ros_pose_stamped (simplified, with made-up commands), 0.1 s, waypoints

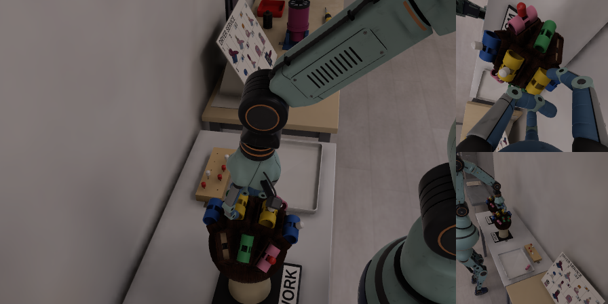R 338 -28 277, 15 -7 -99, 99 2 14, 51, tips 0 29 102, 31 19 147, -32 18 147. Base. Camera 223 491 867, 21 -73 -65, -97 -23 -5
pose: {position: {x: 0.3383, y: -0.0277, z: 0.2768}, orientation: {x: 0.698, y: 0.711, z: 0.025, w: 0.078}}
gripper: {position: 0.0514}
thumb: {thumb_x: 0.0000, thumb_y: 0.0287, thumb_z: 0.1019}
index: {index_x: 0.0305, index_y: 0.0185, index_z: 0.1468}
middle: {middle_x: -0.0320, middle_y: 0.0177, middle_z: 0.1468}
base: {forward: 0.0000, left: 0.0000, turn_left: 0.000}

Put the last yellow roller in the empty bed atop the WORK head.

pose: {position: {x: 0.3383, y: -0.0310, z: 0.2718}, orientation: {x: 0.704, y: 0.707, z: 0.051, w: 0.052}}
gripper: {position: 0.0360}
thumb: {thumb_x: 0.0000, thumb_y: 0.0286, thumb_z: 0.1027}
index: {index_x: 0.0264, index_y: 0.0180, index_z: 0.1459}
middle: {middle_x: -0.0267, middle_y: 0.0164, middle_z: 0.1459}
base: {forward: 0.0000, left: -0.0001, turn_left: 0.000}
